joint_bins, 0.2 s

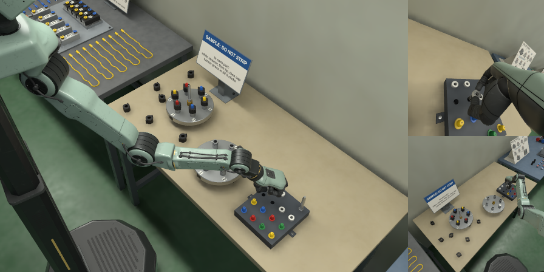R joints 41 36 62 10 -60 -15, 668 -443 960, 2 -1 -100, 89 -46 3, 8, tips 23 37 128, 24 74 130, 8 53 79, -13 50 71. Torso joints 768. Base. Camera -11 -1095 2328, 33 56 -75, 86 -51 0

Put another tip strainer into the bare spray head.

124 113 166 124 105 136 0 128 129 128 129 127 127 128 128 127 128 128 127 128 128 128 128
